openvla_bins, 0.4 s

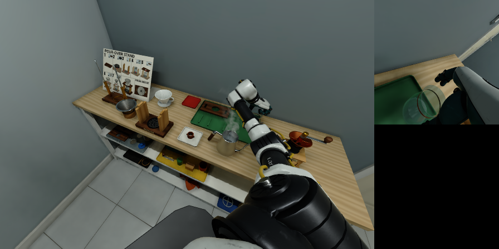R 404 -62 802, 12 68 73, 99 -13 -4, 86, tips 15 -3 125, 24 98 126, 6 97 125, -10 40 66, -22 39 60. Base. Head -35 44. Camera 630, 2 -69 -73

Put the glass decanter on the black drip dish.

128 132 132 128 128 128 222 128 131 128 128 126 128 128 125 128 128 128 128 128 128 128 128 128 128 128 128
